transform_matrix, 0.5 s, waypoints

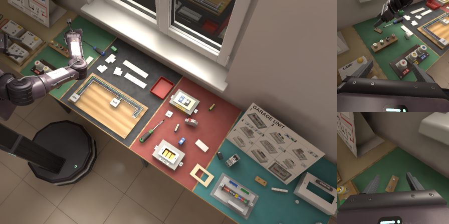R 700 -10 77, 62 44 -65, 58 -81 0, 75. L 419 183 171, 41 -58 -71, -82 -57 0, 110. Base. Camera -200 -992 1508, 36 12 -92, 33 -94 1
right matrix: 0.531 0.582 0.616 0.700 0.380 -0.813 0.441 -0.010 0.757 0.000 -0.653 0.077; gripper: 0.075
left matrix: 0.403 -0.820 0.406 0.419 -0.581 -0.572 -0.579 0.183 0.707 -0.002 -0.707 0.171; gripper: 0.110
base: 0.000 0.000 0.000

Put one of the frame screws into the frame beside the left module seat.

right matrix: 0.532 0.588 0.610 0.709 0.386 -0.809 0.443 -0.007 0.754 0.000 -0.657 0.051; gripper: 0.021
left matrix: 0.403 -0.820 0.406 0.420 -0.581 -0.572 -0.579 0.184 0.707 -0.002 -0.707 0.170
